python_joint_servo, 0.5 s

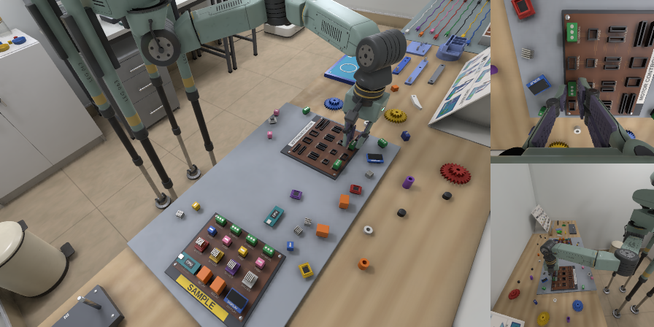R joints -52 98 93 81 81 88 64, 806 114 51, 0 0 -100, -100 5 0, 19. Torso joints 614. Base. Camera 931 -441 570, -47 47 -75, 78 61 -10
arm.servo_j([-0.902, 1.714, 1.622, 1.414, 1.419, 1.544, 1.117])
arm.gripper.move(0.019)
torso.move(0.614)
base.move(0.000, 0.000, 0.000)

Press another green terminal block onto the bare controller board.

arm.servo_j([-1.059, 1.757, 1.572, 1.599, 1.385, 1.564, 1.133])
arm.gripper.move(0.027)
